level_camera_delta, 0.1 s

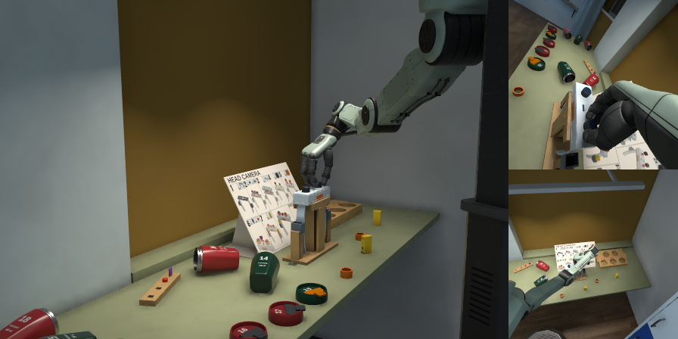R 216 305 1664, 0 100 0, -89 0 -46, 20, tips 20 34 149, 31 73 150, 8 73 150, -13 49 79. Base. Camera 1327, 0 16 99, 100 1 0

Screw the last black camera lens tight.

R500500500500500500485t500508498i499497500m500497499r500500497 B500500500
